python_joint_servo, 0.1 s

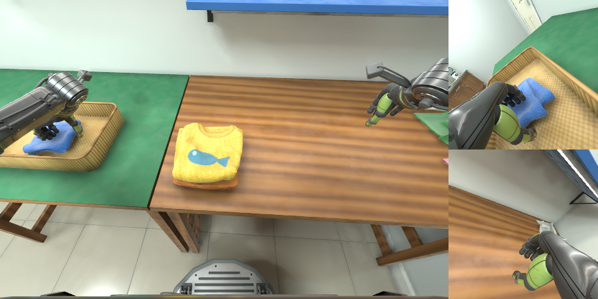R joints 121 75 -122 112 -125 68 -102, 505 -416 126, 13 0 -99, 84 -54 11, 35, tips 15 22 124, 21 72 126, 4 72 126, -12 72 122, -28 75 109. L joints 71 56 -74 80 36 -101 106, 528 511 36, 2 14 -99, -5 -99 -14, 60, tips 15 -9 124, 21 -85 125, 4 -85 125, -12 -85 122, -27 -87 109. Torso joints 308. Base. Head 0 52. Camera 97 0 490, 62 0 -78, 0 -100 0
right.servo_j([2.109, 1.308, -2.123, 1.949, -2.173, 1.186, -1.778])
right.gripper.move(0.035)
right.move_thumb(0.015, 0.022, 0.124)
right.move_index(0.021, 0.072, 0.126)
right.move_middle(0.004, 0.072, 0.126)
right.move_ring(-0.012, 0.072, 0.122)
right.move_little(-0.028, 0.075, 0.109)
left.servo_j([1.240, 0.983, -1.294, 1.389, 0.633, -1.769, 1.844])
left.gripper.move(0.060)
left.move_thumb(0.015, -0.009, 0.124)
left.move_index(0.021, -0.085, 0.125)
left.move_middle(0.004, -0.085, 0.125)
left.move_ring(-0.012, -0.085, 0.122)
left.move_little(-0.027, -0.087, 0.109)
torso.move(0.308)
base.move(0.000, 0.000, 0.000)
head.move(-0.001, 0.899)

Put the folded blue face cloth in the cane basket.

right.move_thumb(0.015, 0.021, 0.125)
left.servo_j([1.257, 0.989, -1.277, 1.391, 0.660, -1.787, 1.816])
left.move_index(0.021, -0.084, 0.125)
left.move_middle(0.004, -0.085, 0.126)
head.move(0.001, 0.899)
